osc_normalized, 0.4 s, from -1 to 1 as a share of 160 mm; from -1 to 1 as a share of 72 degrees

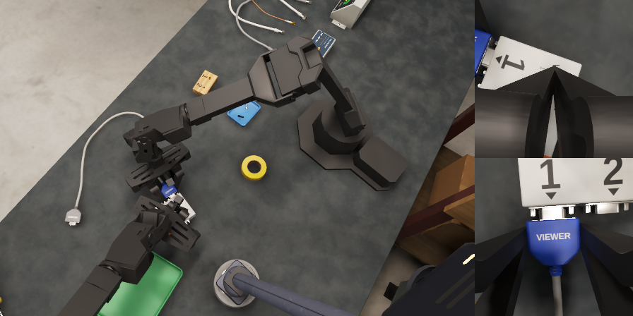R 266 -50 838, -33 9 -94, 18 98 3, 33. L 196 -32 856, 3 -54 -84, -99 -11 3, 0. Camera 12 109 1763, 19 -34 -92, -74 -67 9

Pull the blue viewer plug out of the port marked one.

[0.312, -0.151, -0.005, 0.000, -0.030, -0.078, 0.12, 0.000, 0.000, 0.000, 0.000, 0.000, 0.000, 1.00]
